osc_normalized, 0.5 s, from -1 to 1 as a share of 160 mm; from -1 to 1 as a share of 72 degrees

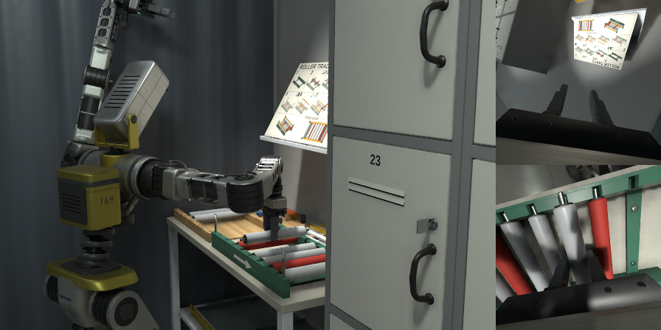R 285 -399 80, 0 0 -100, 42 91 0, 31. L 312 43 757, 40 -87 -28, 88 45 -13, 41. Camera -980 -1346 551, 76 62 -16, 63 -78 -1

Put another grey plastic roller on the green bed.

[-0.012, -0.018, -0.044, 0.000, 0.000, 0.000, 0.99, 0.000, 0.000, 0.000, 0.000, 0.000, 0.000, 0.26]
